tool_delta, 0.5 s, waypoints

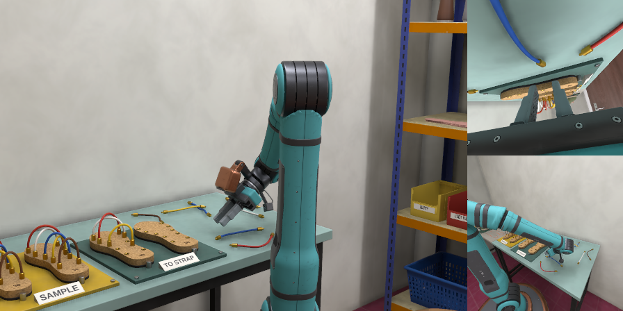R -32 568 1750, -66 63 -41, 53 0 -85, 24. Camera 627, 0 21 98, 100 -1 0

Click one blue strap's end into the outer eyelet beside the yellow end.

R530496524462499470500
